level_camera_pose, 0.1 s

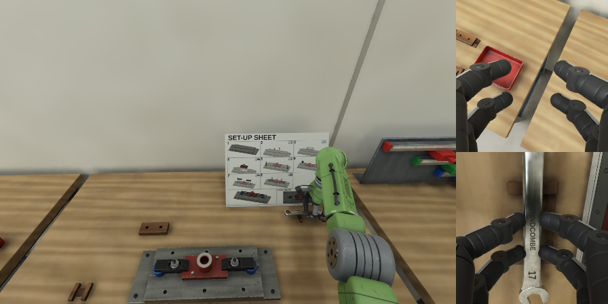R 327 648 509, 0 100 0, -4 0 100, 11, tips 19 -12 145, 18 14 146, -18 13 146, -18 -14 146. L -682 332 266, -31 71 63, 90 0 44, 40, tips 19 28 146, 18 -28 147, -18 -28 147, -18 28 147. Base. Camera 682, 0 58 81, 100 0 0
R582662377500600500496500600011t500500500i500500500m500500500r500500500 L329583316469571563590500544040t500500500i500500500m500500500r500500500 B500500500

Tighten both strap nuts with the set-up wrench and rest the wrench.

R581662377500600500496500600000t500524487i500463478m500465479r500535478
